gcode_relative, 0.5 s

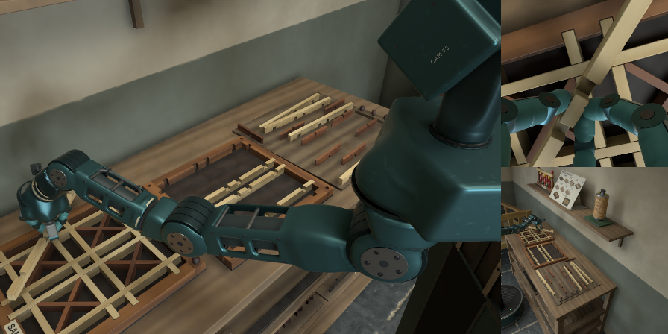R 738 -264 81, 20 -18 -96, -98 2 -21, 7, tips 0 -22 151, 6 3 148, -6 3 148. Base. Camera 284 389 745, -1 -80 -60, -100 2 0

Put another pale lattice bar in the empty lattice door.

G91 G1 X0.0 Y0.0 Z0.0 A0.0 B0.0 C0.0 S0.0
M100 (index) 1.1 1.0 0.6
M100 (middle) -1.0 1.0 0.6
